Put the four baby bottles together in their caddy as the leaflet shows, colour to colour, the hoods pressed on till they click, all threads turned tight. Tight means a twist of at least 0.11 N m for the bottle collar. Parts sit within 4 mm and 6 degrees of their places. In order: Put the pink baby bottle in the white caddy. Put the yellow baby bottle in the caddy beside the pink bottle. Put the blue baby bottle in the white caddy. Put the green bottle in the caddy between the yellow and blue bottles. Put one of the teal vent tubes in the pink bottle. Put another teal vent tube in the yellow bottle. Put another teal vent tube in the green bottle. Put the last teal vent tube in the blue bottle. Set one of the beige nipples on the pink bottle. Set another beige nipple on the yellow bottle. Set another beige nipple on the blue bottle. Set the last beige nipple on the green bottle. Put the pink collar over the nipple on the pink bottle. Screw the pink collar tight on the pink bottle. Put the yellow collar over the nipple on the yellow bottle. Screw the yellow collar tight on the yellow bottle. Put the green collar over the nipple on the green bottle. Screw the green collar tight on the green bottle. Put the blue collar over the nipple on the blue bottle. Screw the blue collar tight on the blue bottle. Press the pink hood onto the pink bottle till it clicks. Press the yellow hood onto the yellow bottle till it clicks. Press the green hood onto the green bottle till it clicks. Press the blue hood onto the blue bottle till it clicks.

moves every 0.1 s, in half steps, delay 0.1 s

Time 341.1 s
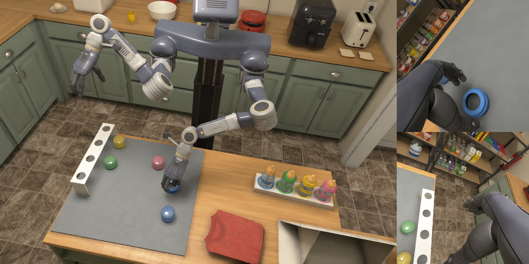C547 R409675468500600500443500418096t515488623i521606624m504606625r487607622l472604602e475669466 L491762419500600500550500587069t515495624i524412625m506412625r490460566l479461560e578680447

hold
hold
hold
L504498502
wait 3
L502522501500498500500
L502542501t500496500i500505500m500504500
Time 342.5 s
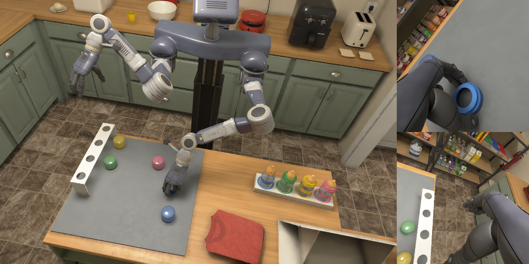C547 R409675468500600500443500418096t515488623i521606624m504606625r487607622l472604602e475669466 L491771419500600500549500587058t515490624i524418625m506418625r490460566l479461560e576686446

Lt500501500i499500500m500505500
Lt500494500i500503500m500502500
Lt501481498i499508499m500507498r500500497l501499498
L501496503t502469494i499514498m500512497l501500497
L505478502500496500500t502468493i499515497m500514496r500500497l501500497
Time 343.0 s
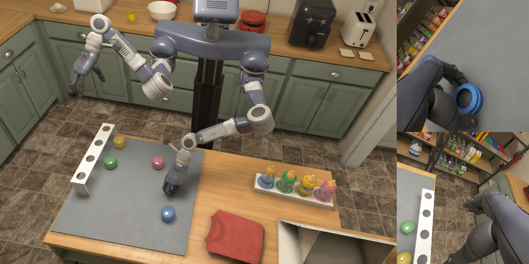C547 R409675468500600500443500418096t515488623i521606624m504606625r487607622l472604602e475669466 L491771419500600500549500587053t515488625i524421625m506421625r490460565l479461559e576686446

L513454501500488500500t502467493i498518497m500517496r500500497l500500497
L538436504499474502500i498518497r500500497e523458504
L567428508500462500500t503467492r500500497l500499498e541446507
L593434509500454500500r500500497l501499498e554450511
L608446509500448500500e559454516
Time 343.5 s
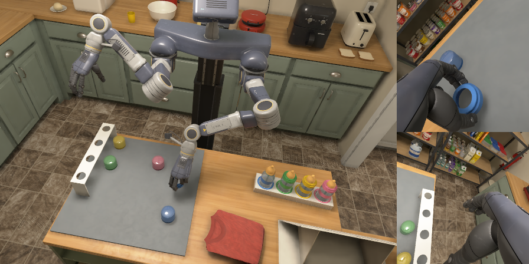C547 R409675468500600500443500418096t515488623i521606624m504606625r487607622l472604602e475669466 L499758420500600500532500595051t515487625i524422625m506422625r490460560l479460555e582677447

L612454509502446501500r500499498l500499498e557458519
L612462509503446499500e556464521
L610468510501446498500e554470522
L607470511501446498500r499499499l500499499e548472524
L605468510501446498500e555490523
